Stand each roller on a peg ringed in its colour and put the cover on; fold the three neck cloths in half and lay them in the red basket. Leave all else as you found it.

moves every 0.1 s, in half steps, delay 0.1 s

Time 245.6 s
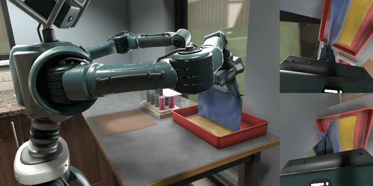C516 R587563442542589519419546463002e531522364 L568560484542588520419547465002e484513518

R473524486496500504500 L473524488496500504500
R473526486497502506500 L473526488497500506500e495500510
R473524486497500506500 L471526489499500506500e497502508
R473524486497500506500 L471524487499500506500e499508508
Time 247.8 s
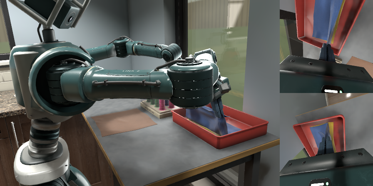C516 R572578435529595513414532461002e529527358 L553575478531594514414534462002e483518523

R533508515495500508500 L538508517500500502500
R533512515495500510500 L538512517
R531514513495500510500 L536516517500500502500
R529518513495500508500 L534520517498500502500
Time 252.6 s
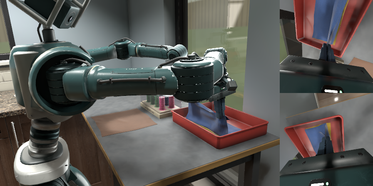C516 R572580435513599506410514459002e532527365 L556577479527595513413530461002e485520521

R521520508498500504500 L523522512
R523522510498500504500 L525524512
R523522510498500504500 L525524512
R523524510498500504500 L523524512
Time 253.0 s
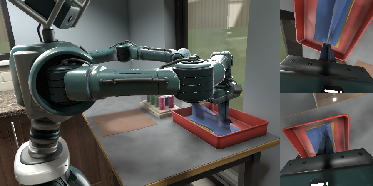C516 R576584437509599505409510459002e533528370 L560582481527596513413530461002e486523518

R523524510496500504500 L523526512
R523524510496500504500 L525526512500500500500
R523524510496500504500 L523526512498500502500
R523524508499500506500 L523524512
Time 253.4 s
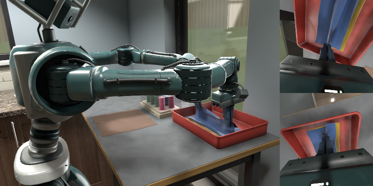C516 R582590440506600503409506459002e534531377 L566588484526596513413529461002e487528514

R521520508499500506500 L523524512500500502500
R519516508496500504500 L521522510500500502500
R515514507 L517516509500500502500
R510510505498500502500 L513512507
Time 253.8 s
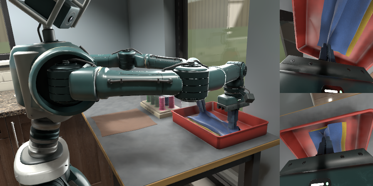C516 R586594442501600501409502459002e535533386 L571593486525596512412527461002e489532508

R506506501 L508508503
R504502500 L504506504
hold
R502500500 L500500502500500502500
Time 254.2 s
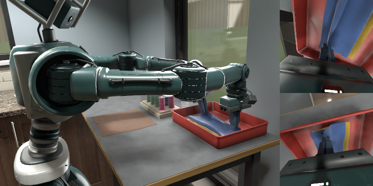C516 R588596442500600500409501459002e535534389 L573595487525596511412527461002e489534505

hold
hold
hold
R502502502498500502510 L502504502500500500510
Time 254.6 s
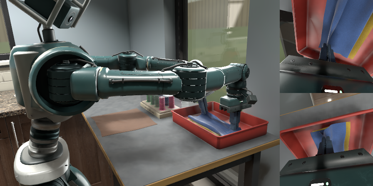C516 R588596443500600501409501459002e535534389 L573595487524596511412526461002e489534504

R506506503500500502514 L506508503500500498514
R508504505500500500500 L508506503500500496500
R510500505500500500510 L510502503502500496513
R511500507500500500500 L512500505502500496500
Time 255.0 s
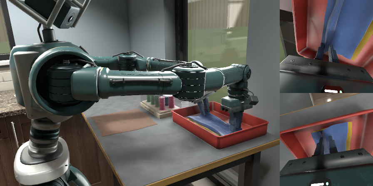C516 R590597443500600500409500459016e535534392 L574596488525596511412528461016e489535504

R510500505500500500507 L512500505502500496507
R510500505 L510500503
R508498505 L508498503502500498500
hold
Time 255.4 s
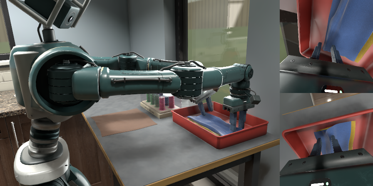C516 R592596444500600500409500459032e534535396 L577596489528595513413530461032e490535501

hold
hold
hold
R500496500500500498500
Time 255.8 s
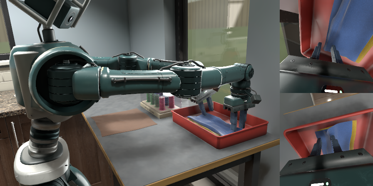C516 R592596444500600500409500459032e534535398 L577596489528595513413531462032e490535500

R500492500502500496497
R500486500503500494500
R502482500505500492487
R508484501507500485500
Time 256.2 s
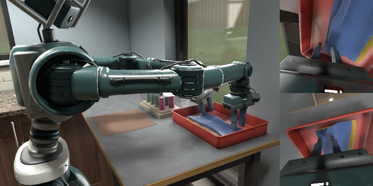C516 R592594445504600502409504459025e535534394 L577596489528595513413531462032e490535500

R514490503508502481495
R514502503507502483500
R510514501505500488500
R504522502503500492500
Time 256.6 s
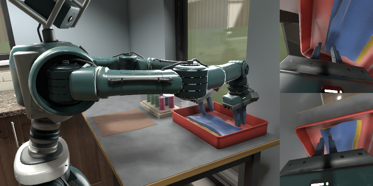C516 R595593445516599507410517460015e535533387 L577596489528595513413531462032e490535500

R500524500502500496500
R500520500502500498500
R502514500
R500510500
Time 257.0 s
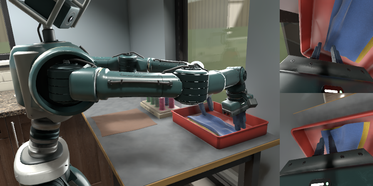C516 R595597445519598509411521460015e535535385 L577596489528595513413531462032e490535500

R500508500
hold
hold
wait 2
R496500498
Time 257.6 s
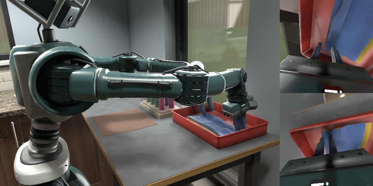C516 R595599445519598509411521460015e535536385 L577596489528595513413531462032e490535500

R492500497
R494502497
R498504498
R500506500
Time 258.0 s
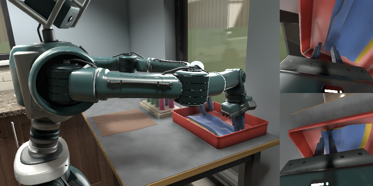C516 R594599445519598509411521460015e535536384 L577596489528595513413531462032e490535500

R500506500
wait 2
R500500500
R500494500
R500484500
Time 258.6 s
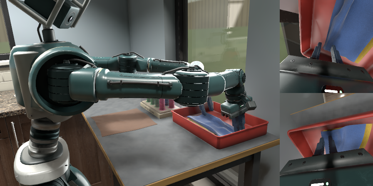C516 R594599445519598509411521460015e535536384 L577596489528595513413531462032e490535500

R500472500
R498468500498500504500
R496470498495500510504
R483478493493500515500
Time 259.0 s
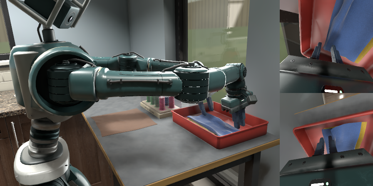C516 R594593444516598508410518460016e535534384 L577596489528595513413531462032e490535500

R473490488492500519500
R471496485492500519500
R475500486493500515503
R481502492495498510500
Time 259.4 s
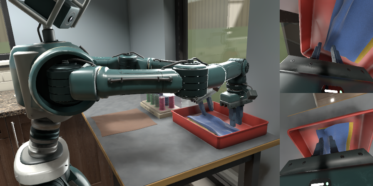C516 R589591442504600502409504459022e535532386 L577596489528595513413531462032e490535500

R489502493497500506500
hold
hold
hold
R498502502
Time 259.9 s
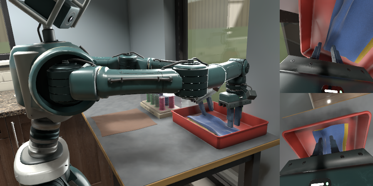C516 R587591441500600500409500459022e535532386 L577596489528595513413531462032e490535500

R497504506
R497508508
R497510510
R497514510
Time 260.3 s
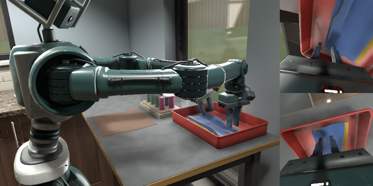C516 R586592442500600500409500459022e535532387 L577596489528595513413531462032e490535500

R497516510
R498518504
R500518500
R500518500
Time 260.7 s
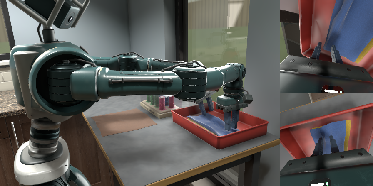C516 R585596444500600500409500459022e535534388 L577596489528595513413531462032e490535500

R500518500
R500516500
R500512500
R498508500
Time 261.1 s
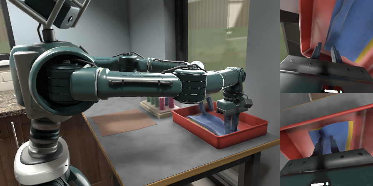C516 R585600444500600500409500459022e535536389 L577596489528595513413531462032e490535500

hold
R500504500
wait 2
R500504500500500502504
R502504500500500502508
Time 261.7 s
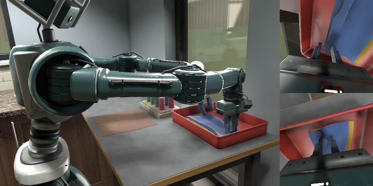C516 R585600444500600500409500459022e535536389 L577596489528595513413531462032e490535500

R504504502
R504504502500500500504
R504504502
R504504502500498500504
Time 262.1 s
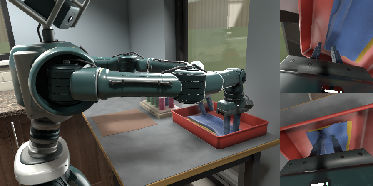C516 R586600444500600500409500460034e535536390 L577596489528595513413531462032e490535500

R504504502
R506504501500500500503
hold
R504504502
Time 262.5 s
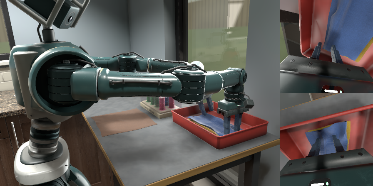C516 R587600444500600500409500459040e535536391 L577596489528595513413531462032e490535500

hold
hold
hold
R500500500
R500496500
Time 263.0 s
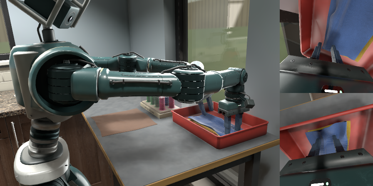C516 R588600444500600500409500459040e535536392 L577596489528595513413531462032e490535500

R500488500
R500480500
R500476500
R500476500
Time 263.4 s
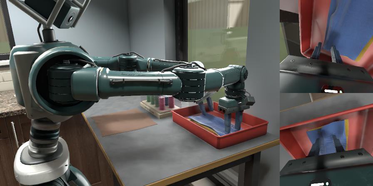C516 R588597444500600500409500459040e535535391 L577596489528595513413531462032e490535500

R500482500
R500490500
R500496500
hold
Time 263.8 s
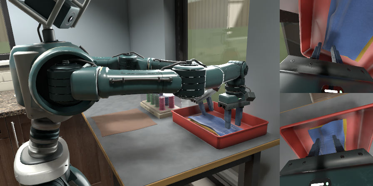C516 R588594444500600500409500459040e535533391 L577596489528595513413531462032e490535500

hold
R500502498500500500504
R498504496500500500512
R495508492500500498500
R495510490502500498505
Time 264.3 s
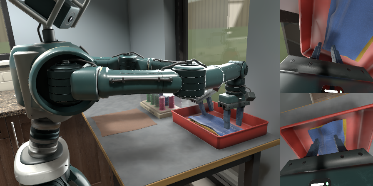C516 R587594444500600500409500459053e535533390 L577596489528595513413531462032e490535500

R495514492502500498500
R497516494
R498516496500500498500
R498516498
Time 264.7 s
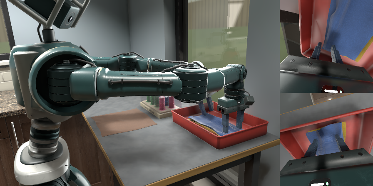C516 R586597442501600501409502459058e535535387 L577596489528595513413531462032e490535500

R500514500
R502512500
R500508500
R500506500
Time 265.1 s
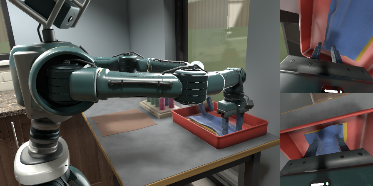C516 R586600442502600501409502459058e535536386 L577596489528595513413531462032e490535500

hold
hold
R500504500500500500504
R502504500500500500508
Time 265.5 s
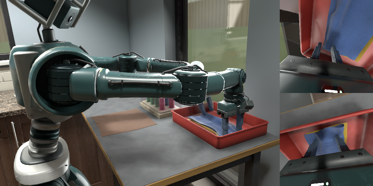C516 R586600442502600501409502459057e535536387 L577596489528595513413531462032e490535500

R504504502
R504504502500500500505
R504504502
R504504502
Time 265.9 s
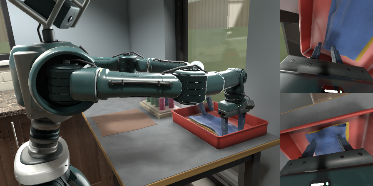C516 R587600443502600501409502459070e535536388 L577596489528595513413531462032e490535500

hold
hold
hold
R500496500 L500494500
R500486500 L498488498
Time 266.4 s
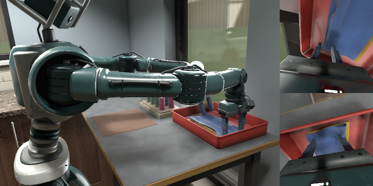C516 R587600443502600501409502459070e535536388 L577596489528595513413531462032e490535500

R500468500 L496476498
R496452498 L492462497
R490436497e503460484 L483446493e497462534
R480428498500500500495e500458476 L471436492498500502503e494452543
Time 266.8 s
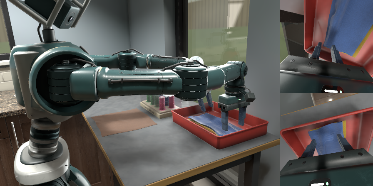C516 R587592442502600501409502459070e535533387 L576589488528595513413531462032e489532504

R459434496 L449442492499500506500
R441450495500500498494 L429456492497500508506
R433462496502500498500 L419466491495500508500
R431468496502500500497 L417470491495500510508
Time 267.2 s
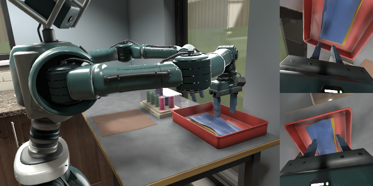C516 R577579442504600501409504459062e534525379 L563577487525596512412527461032e486523516

R431472496500500500500 L415472491495500512500e473472553
R431472496500500498496 L415474489495500512503
R431470496 L413474490495500510500
R429472496500500500497 L413474492495500510500
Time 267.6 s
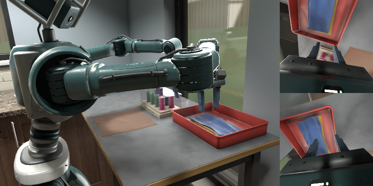C516 R561572441505600502409505459055e533522370 L545571485517598508410519461043e480517529

R424474499502500500500 L413478496495500510500
R418476503 L414482500495498510504
R417484511500500500500 L412488508495498510500e465488541
R415492519500500500496 L413496516497500510500
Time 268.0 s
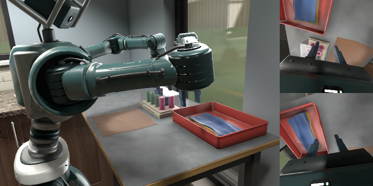C516 R544567441506600503409506459052e531520365 L525566484511599505409512460047e474515538

R416502527 L416506525497500508500
R421510533498500502500e507488538 L420512531497500506500
R425518539e510494545 L425520539497500506500
R425524543498500502500e511500555 L428524545
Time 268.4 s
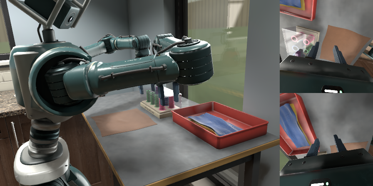C516 R526568447505600502409506459048e532518370 L507568490506600503409507459047e464514549

R428526545498500504500 L430526544498500504500
R428528547 L432528544
R428528547 L432528546500500504500
R430528544500500502500 L432526546
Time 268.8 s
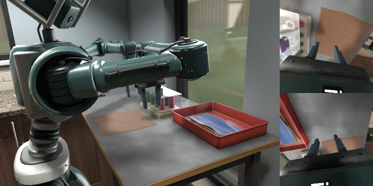C516 R510574457504600501409504459048e534519383 L491573500504600502409504459047e450518560

R430526544500500504500 L432528546498500504500
R430530544 L432530546
R433538542500500502500 L436538544
R441548537498500502500 L443548539500500504500
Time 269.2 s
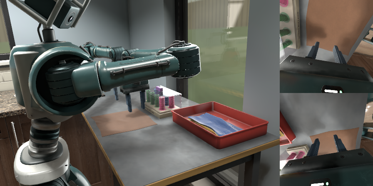C516 R494580466502600501409502459048e534521400 L476580510502600501409502459047e432523568

R458558528 L458560528
R475564516500500502500 L475564516e468520505
R491558507 L489558509
R496546502 L496546504
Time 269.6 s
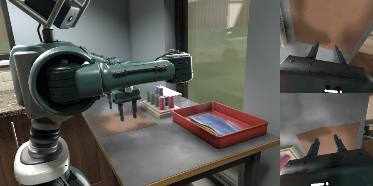C516 R486593471501600500409500460048e531528412 L468593515500600501409500459047e419529570

R498532500 L500532502
R500520500 L500518500
L500508500
hold
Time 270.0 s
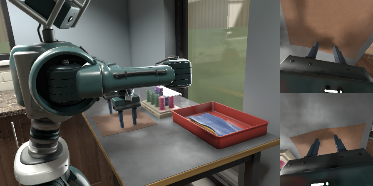C516 R486599472500600500409500459048e531532412 L468599516500600501409500459047e419532570

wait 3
R500502500 L500502500
R500506500 L500504500
R500508500 L500508500
R500510500 L500510498
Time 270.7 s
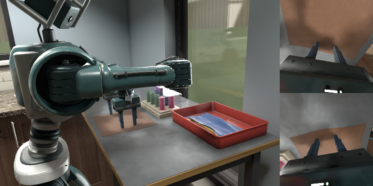C516 R486600472501600500409501459048e531533412 L468599516500600501409500459047e419532570

R500510500 L498510498
R502510500 L498510500
L498506500
R500506500 L498508500
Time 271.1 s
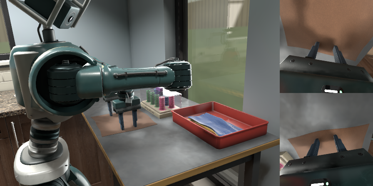C516 R486602472500600500409500459048e531534412 L468601515500600501409500459047e419533570

hold
hold
R500506502500500500495 L498508500500500498496
hold
hold
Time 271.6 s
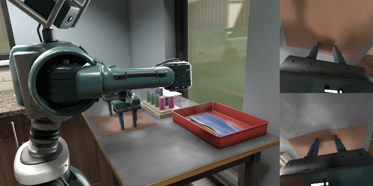C516 R486602472500600500409500459044e531534412 L467601515500600501409500459043e419533570

L502508502
R504506502502500498495 L502508502500500500495
hold
R504506502500500500497
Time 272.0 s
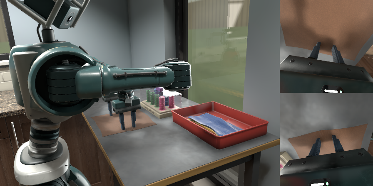C516 R485602472500600500409500459039e531534412 L467601515499600500409499459039e419533570

hold
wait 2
R504506502 L504506502
R502506500500500500497 L502506502500500500496
hold
